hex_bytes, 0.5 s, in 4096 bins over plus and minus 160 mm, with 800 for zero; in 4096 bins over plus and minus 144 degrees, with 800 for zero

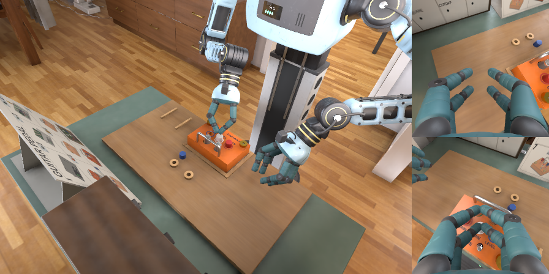R 69 543 579, -16 74 -65, -97 0 23, 0, tips 18 -6 131, 19 7 131, -19 8 131, -19 -5 131. L 181 544 414, -59 77 -24, -38 0 93, 24, tips 19 20 131, 19 -21 131, -19 -20 131, -19 20 131. Base. Camera 665, 4 71 71, 100 -5 0

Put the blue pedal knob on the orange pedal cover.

A08BCD9386EF75295CB268006E18178009318288008F481D8006E481D7FE7FC801800800800C86800800800800800800800800800800800800800800800
